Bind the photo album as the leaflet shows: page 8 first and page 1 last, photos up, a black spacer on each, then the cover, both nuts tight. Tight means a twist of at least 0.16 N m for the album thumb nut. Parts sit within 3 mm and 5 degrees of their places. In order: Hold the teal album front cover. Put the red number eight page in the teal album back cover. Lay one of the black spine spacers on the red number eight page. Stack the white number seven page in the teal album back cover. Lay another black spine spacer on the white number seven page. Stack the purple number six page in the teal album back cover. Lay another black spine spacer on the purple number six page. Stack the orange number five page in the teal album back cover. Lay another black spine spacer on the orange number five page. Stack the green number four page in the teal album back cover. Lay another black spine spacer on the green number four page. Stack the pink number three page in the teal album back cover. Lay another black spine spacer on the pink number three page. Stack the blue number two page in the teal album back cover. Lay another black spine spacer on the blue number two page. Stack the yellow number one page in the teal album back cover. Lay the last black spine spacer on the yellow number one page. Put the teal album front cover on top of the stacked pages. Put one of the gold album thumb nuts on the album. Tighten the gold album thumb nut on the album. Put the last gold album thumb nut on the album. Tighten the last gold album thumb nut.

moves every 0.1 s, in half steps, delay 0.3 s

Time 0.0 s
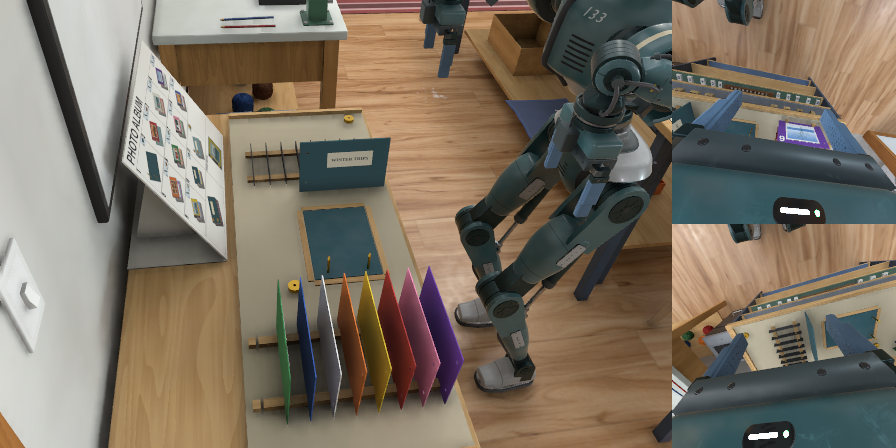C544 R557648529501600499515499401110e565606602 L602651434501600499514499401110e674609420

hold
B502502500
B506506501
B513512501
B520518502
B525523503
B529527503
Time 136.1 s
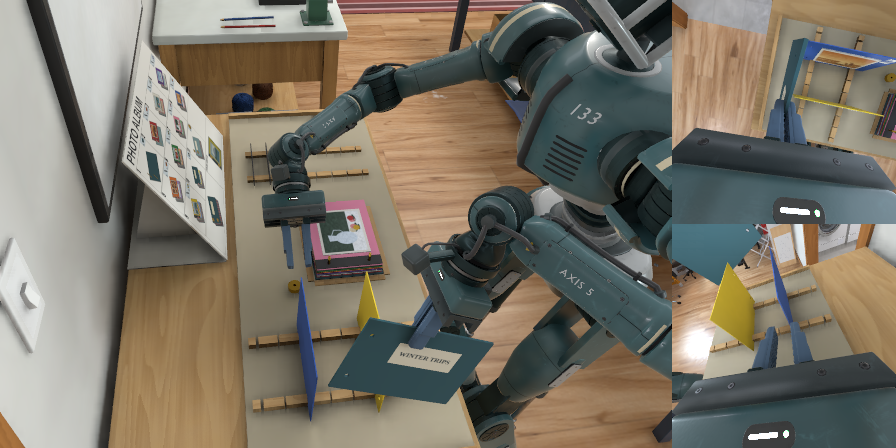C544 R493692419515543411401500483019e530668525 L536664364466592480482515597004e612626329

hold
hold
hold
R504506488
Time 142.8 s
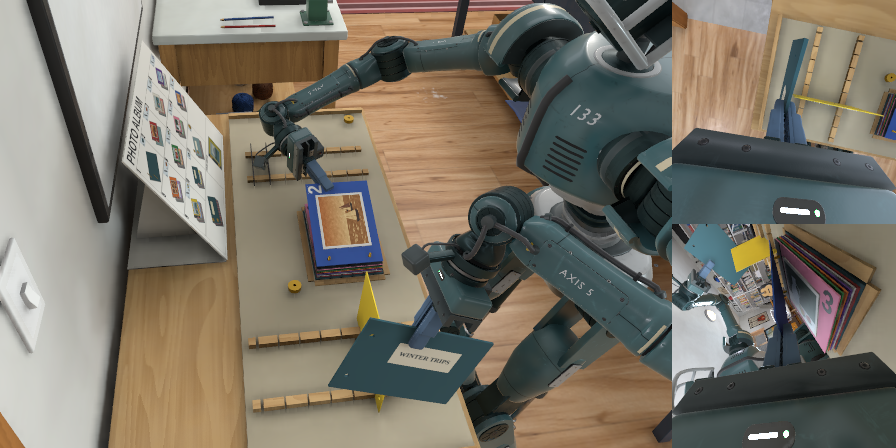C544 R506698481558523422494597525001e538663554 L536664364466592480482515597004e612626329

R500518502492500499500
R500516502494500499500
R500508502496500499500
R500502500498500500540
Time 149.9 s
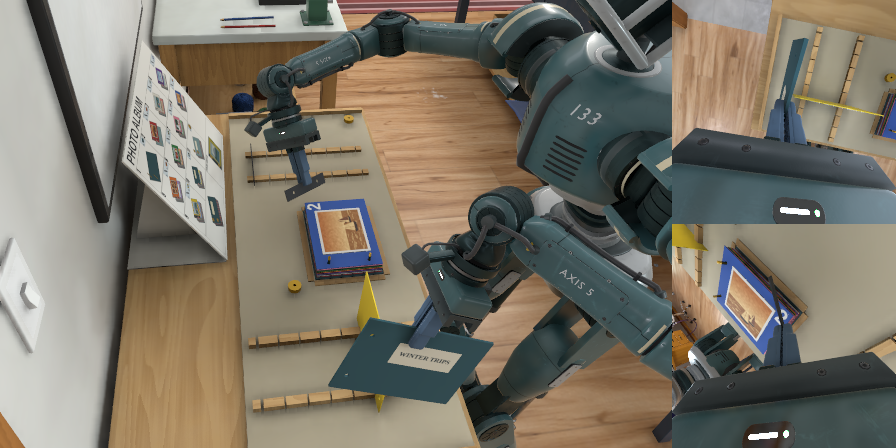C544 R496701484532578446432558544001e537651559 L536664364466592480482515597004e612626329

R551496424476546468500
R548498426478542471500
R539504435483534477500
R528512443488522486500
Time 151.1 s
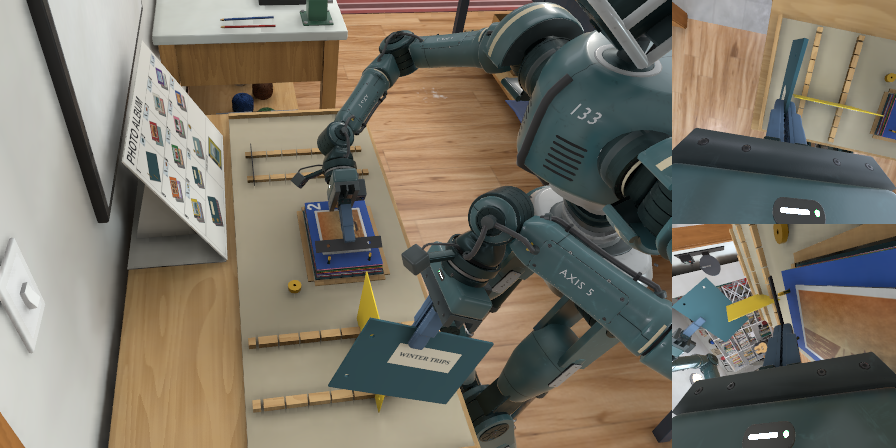C544 R516703450516546412491589545001e543662561 L536664364466592480482515597004e612626329

hold
R501500492
R502502482
R505506478502500500500
R504510482
R501512490502500502500
R501514496
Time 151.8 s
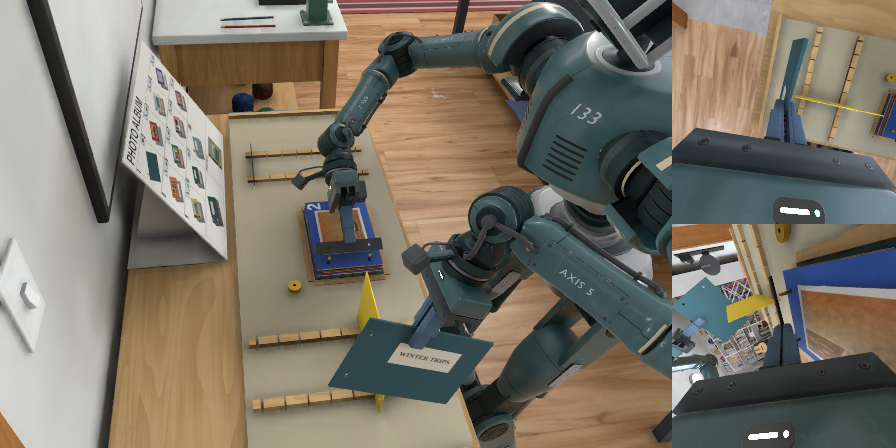C544 R516704447516546413491589545001e542663559 L536664364466592480482515597004e612626329

R500514500502500500500
R500512500
R500506500502500500500
R500504500
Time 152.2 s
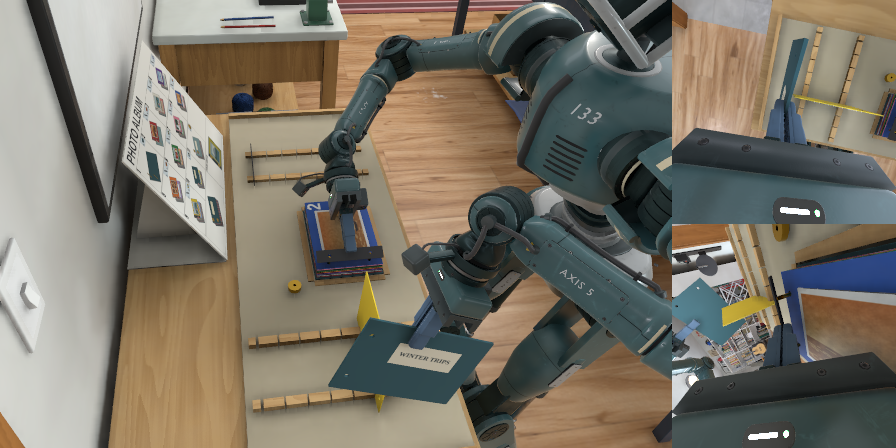C544 R517707445515547413490588546001e541664557 L536664364466592480482515597004e612626329

hold
hold
hold
hold
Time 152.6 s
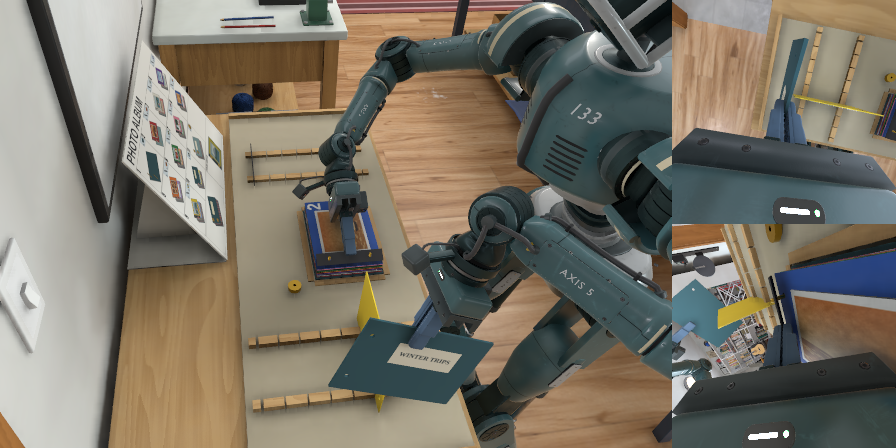C544 R517708445515548414490588547001e541664557 L536664364466592480482515597004e612626329

hold
hold
R500500500500500500510
R500500500500500500508
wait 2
R500500502
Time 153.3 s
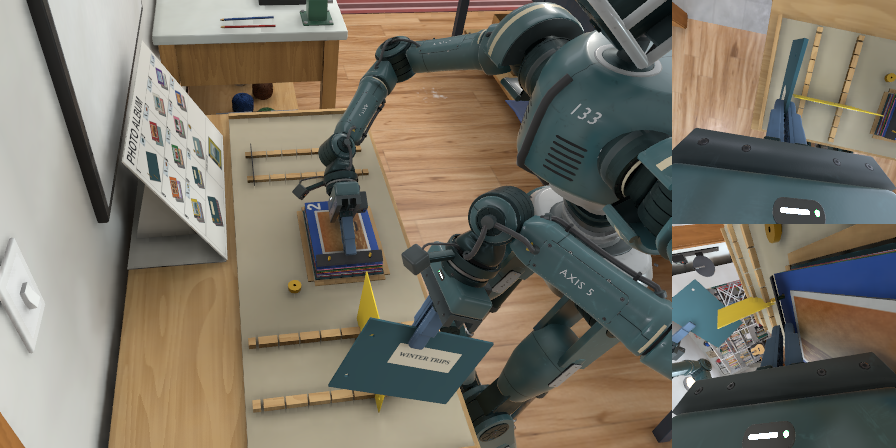C544 R517708445515548414490588547008e541664557 L536664364466592480482515597004e612626329

R499494510
R498484518500500500513
R495470520499498506500
R496460518498494514500
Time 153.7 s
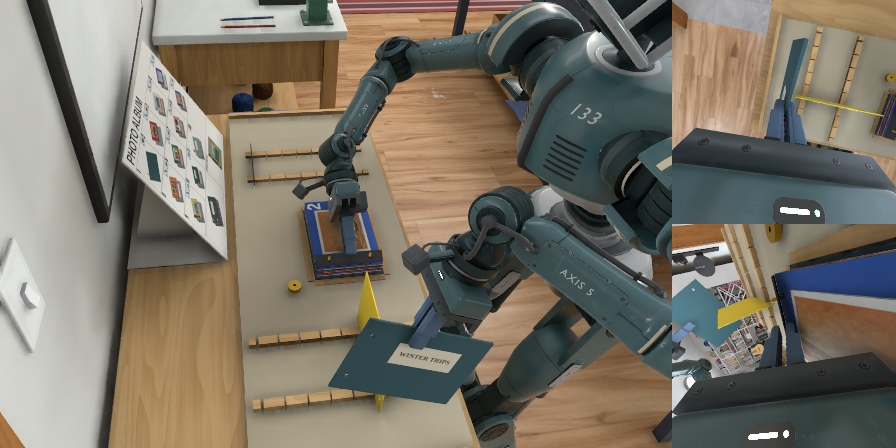C544 R517707446515548414490588547008e542664557 L536664364466592480482515597004e612626329

R497460504494486525500
R502466488491480535500
R503478476490476545500
R504486468489474551500e488506482
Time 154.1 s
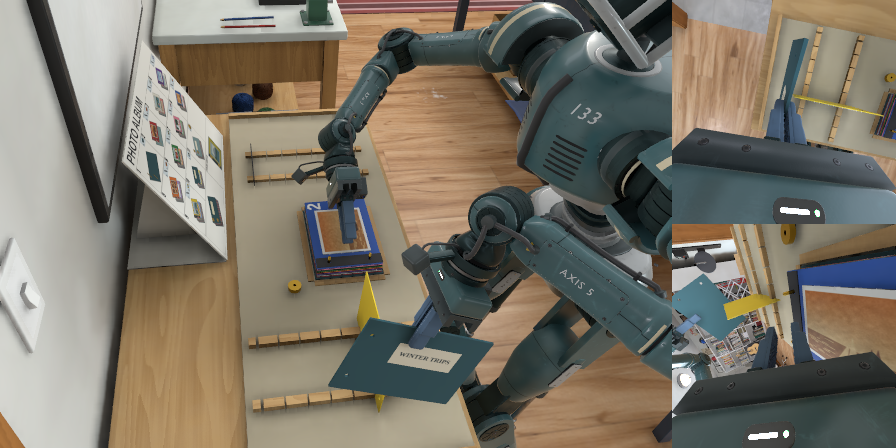C544 R516700449514548414478587545020e542660561 L536664364466592480482515597004e612626329

R507490467489472553500e489508480
R507490467488472555500e491512479
R505490466488472555500e493514479
R505488466487472553500e491514477
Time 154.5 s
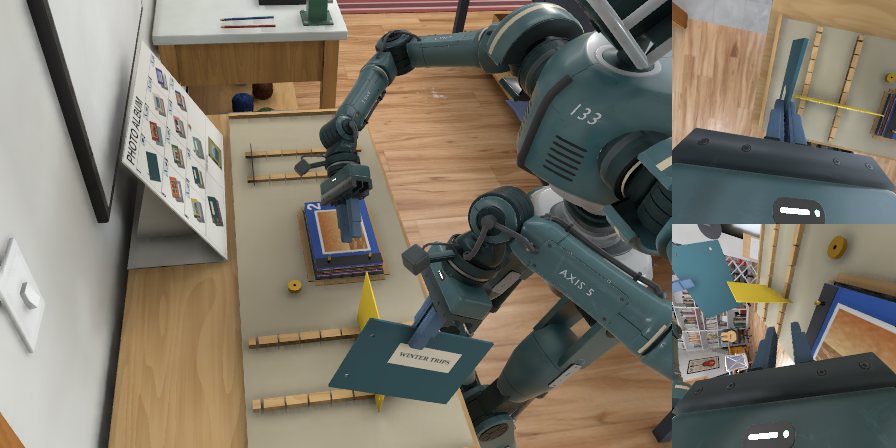C544 R517696443514547413439574530020e540662557 L536664364466592480482515597004e612626329

R504488468487472553500
R504490468489472553500
R507490467489474553500
R507492467489474551500
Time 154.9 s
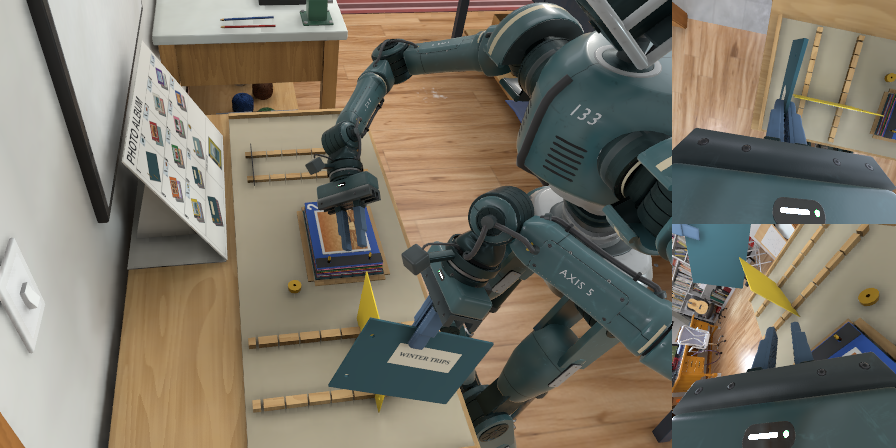C544 R518694435514545412410543507020e538665552 L536664364466592480482515597004e612626329

R507496461490478545500
R508504457491484533500
R507512461496490518500
R506514469
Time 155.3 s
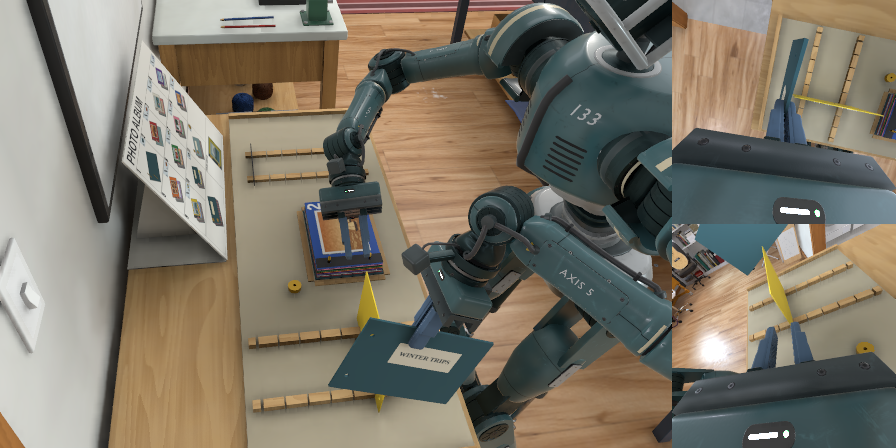C544 R519692427515543411401506487020e537668546 L536664364466592480482515597004e612626329

R502508482
hold
hold
hold
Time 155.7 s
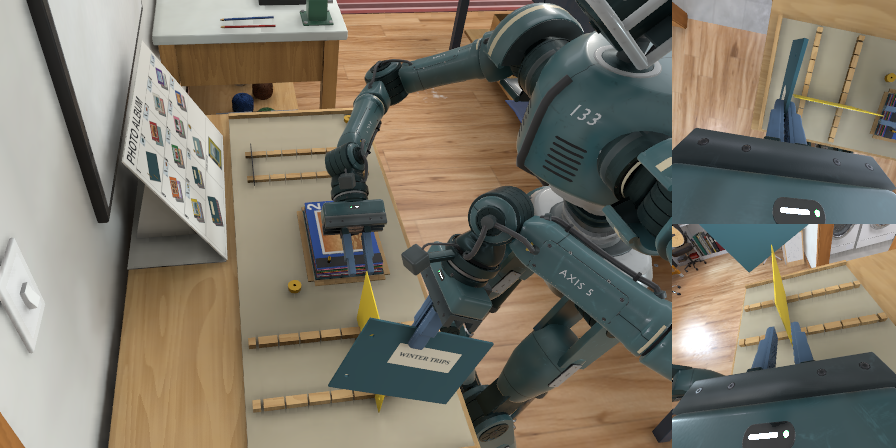C544 R520694420515543411402498482020e535670540 L536664364466592480482515597004e612626329

hold
R502508486500500502500
R504516472
R505520462
R505520460
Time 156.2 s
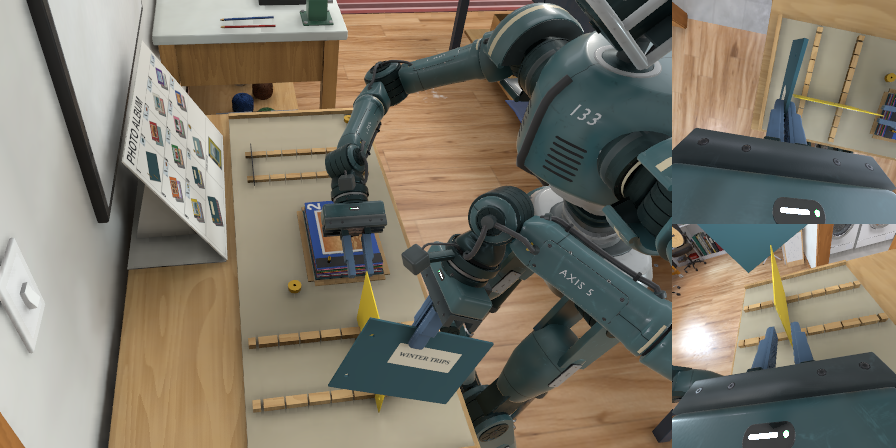C544 R520695419515543411402497482020e535670539 L536664364466592480482515597004e612626329

R506514471
R502508484
hold
hold
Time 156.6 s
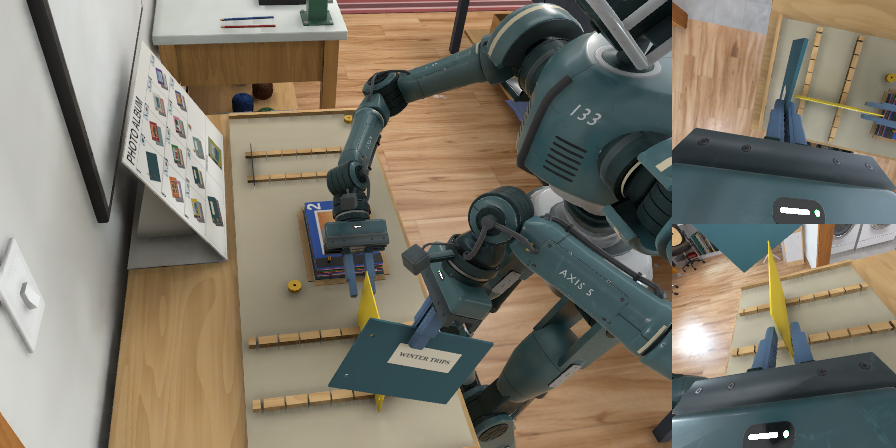C544 R521699411515543411402497482020e534673532 L536664364466592480482515597004e612626329

R500500500502502500480
hold
R500500500500500500500
R500500502
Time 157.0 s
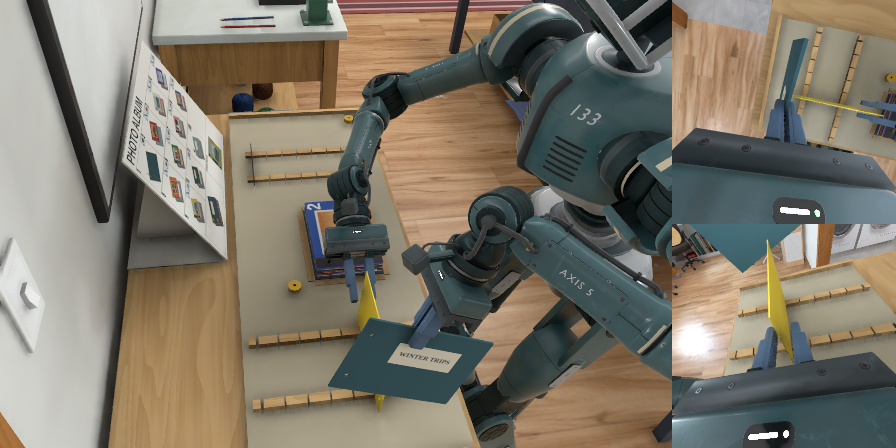C544 R521699411514543411402497483020e534673531 L536664364466592480482515597004e612626329

hold
hold
hold
hold
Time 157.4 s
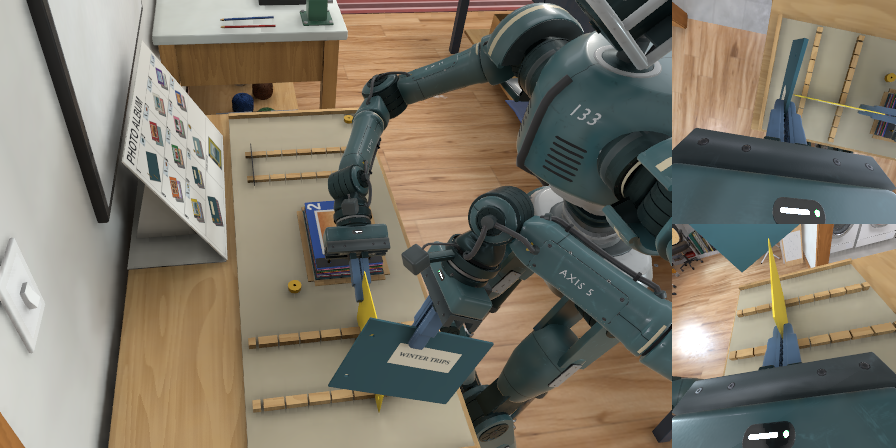C544 R521699411514543411402497483001e534673531 L536664364466592480482515597004e612626329

R499484504
R499464510
R494444531
R488432557
R485438583
R482448602
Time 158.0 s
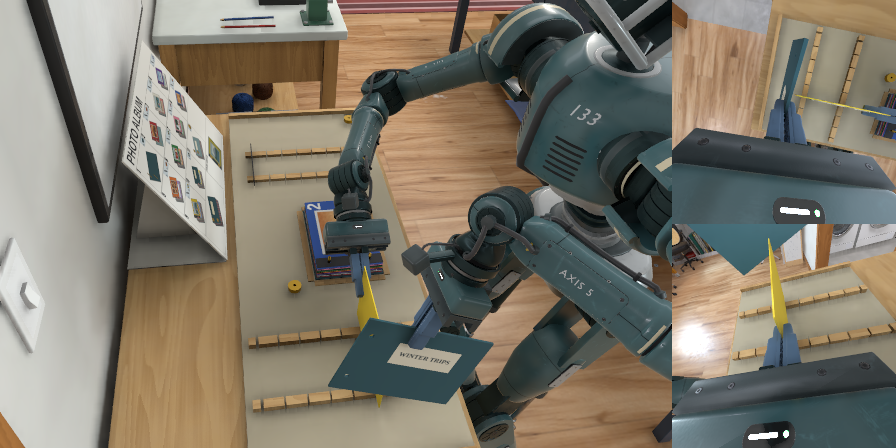C544 R521694413514543411402497483001e533669535 L536664364466592480482515597004e612626329

R479466612
R478482616
R478494616501500494500
R481502608501500490500
